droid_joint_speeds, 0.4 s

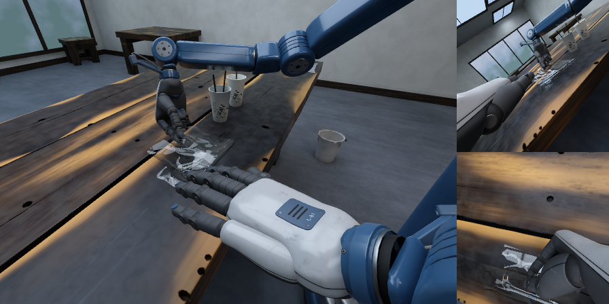R joints 31 36 -6 62 65 -98 62, 730 -450 855, -19 90 -38, 29 -32 -90, 0, tips 22 57 177, 23 76 179, 9 64 89, -14 61 79, -31 60 72. L joints 65 40 -94 103 61 -20 5, 674 -26 878, 13 -28 -95, -39 87 -31, 42, tips 79 -147 106, 38 -204 137, 6 -218 144, -25 -206 138, -56 -171 126. Torso joints 470. Camera 783 153 1210, -28 -77 -58, -94 33 2

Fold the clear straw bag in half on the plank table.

[-0.02, 0.02, 0.03, 0.06, 0.01, -0.02, 0.06, 1.00, 0.000, 0.000, 0.000, 0.000, 0.000, 0.000, 0.000, 0.000, 0.000, 0.000, 0.000, 0.000, 0.000, 0.000, 0.000, 0.00, 0.00, 0.00, 0.00, 0.00, 0.00, 0.00, 0.69, 0.000, 0.000, 0.000, 0.000, 0.000, 0.000, 0.000, 0.000, 0.000, 0.000, 0.000, 0.000, 0.000, 0.000, 0.000, 0.000]
